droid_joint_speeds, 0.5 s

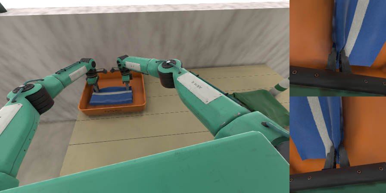R joints 78 -4 -107 31 -74 81 -51, 719 -6 33, -20 3 -98, 97 -10 -21, 8. L joints 75 16 -91 38 88 -87 -73, 743 220 30, -21 2 -98, -97 11 21, 8. Torso joints 679. Base. Head -12 52. Camera 130 -14 662, 60 -13 -79, -21 -98 0

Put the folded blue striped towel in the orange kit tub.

[0.01, 0.01, -0.01, 0.01, -0.02, -0.02, 0.01, 0.95, 0.00, 0.02, 0.01, 0.03, -0.01, 0.04, 0.01, 0.96, 0.000, 0.000, 0.000, 0.000, 0.00, 0.00]
